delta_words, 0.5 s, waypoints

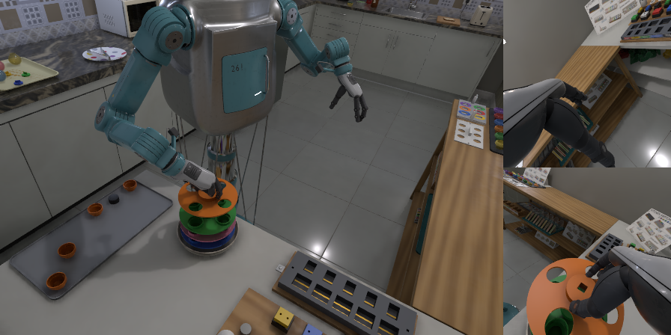R -78 609 657, 14 93 35, 92 1 -38, 32, tips 15 16 124, 14 79 125, 7 45 63. L 385 519 1030, 0 100 0, -69 0 73, 96, tips 15 12 123, 21 -106 124, 4 -106 125. Base. Camera 1632, 5 61 79, 100 -8 0

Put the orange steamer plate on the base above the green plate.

R left 1 down 4 near 1 tipaway 1 tipright 1 close 15t502524495i503477496m500500500 L right 0 B500500500
